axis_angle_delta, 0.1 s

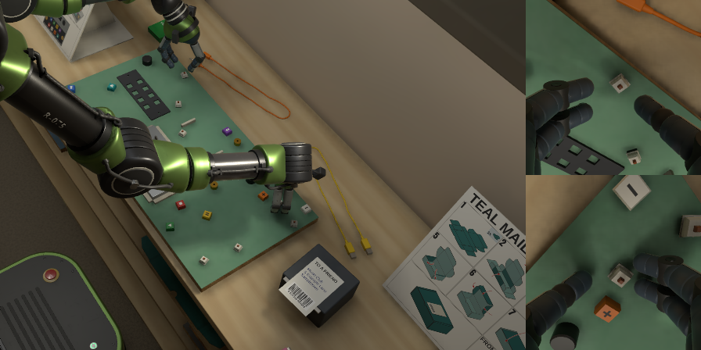R 605 -299 37, 0 0 -100, -62 -78 0, 33, tips 0 -26 145, 12 24 147, -12 24 147. L 631 153 68, 0 0 -100, 54 -84 0, 33, tips 0 26 146, 12 -24 147, -12 -24 147. Base. Camera -6 -851 1215, 42 42 -80, 80 -60 10

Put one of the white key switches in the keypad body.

right position: 0.0 0.0 0.0; rotation: 0.92 -0.39 -0.11 0.1; gripper: 2.7; thumb: 0.0 0.5 0.0; index: 0.0 -0.5 0.0; middle: 0.0 -0.5 0.0
left position: 0.1 0.0 -0.1; gripper: 3.3; thumb: 0.0 0.0 0.0; index: 0.0 0.0 0.0; middle: 0.0 0.0 0.0
base: 0.0 0.0 0.0
